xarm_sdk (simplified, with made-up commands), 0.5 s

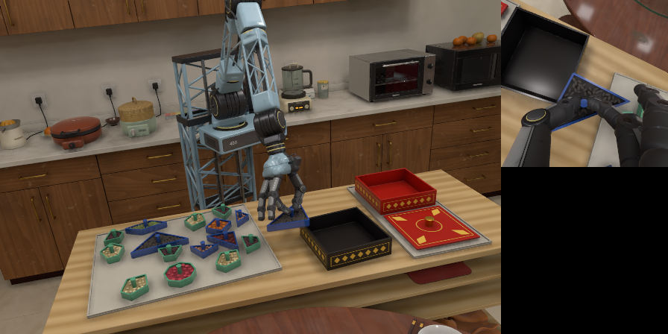R 718 -170 131, 43 -9 -90, -1 -100 9, 8, tips 0 -18 175, 30 95 176, 0 14 178, -30 95 176. Base. Camera 1674 -870 782, -79 47 -39, 54 84 -9
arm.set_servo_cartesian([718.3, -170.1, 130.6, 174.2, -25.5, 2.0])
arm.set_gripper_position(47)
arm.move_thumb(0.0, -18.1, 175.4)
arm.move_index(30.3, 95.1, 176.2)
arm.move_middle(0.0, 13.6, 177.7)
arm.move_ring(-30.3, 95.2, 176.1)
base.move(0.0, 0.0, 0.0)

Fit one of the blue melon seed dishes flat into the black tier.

arm.set_servo_cartesian([732.4, -131.4, 130.8, 173.6, -25.4, -8.7])
arm.set_gripper_position(0)
arm.move_thumb(0.0, -8.3, 171.7)
arm.move_index(30.3, 95.5, 176.0)
arm.move_middle(0.0, -0.3, 171.8)
arm.move_ring(-30.3, 95.5, 176.0)
